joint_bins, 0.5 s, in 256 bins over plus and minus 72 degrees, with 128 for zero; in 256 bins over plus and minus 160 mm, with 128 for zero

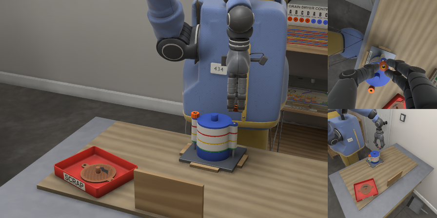R joints 155 11 -129 119 -39 46 -167, 571 37 215, 0 0 -100, 100 6 0, 14, tips 0 -18 176, 15 19 178, -15 17 178. Torso joints 448. Base. Camera 2094 103 874, -90 -17 -41, -18 98 -1

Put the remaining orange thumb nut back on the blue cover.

124 128 127 132 129 120 125 1 128 128 128 128 128 128 128 128 128 128 128 128 128
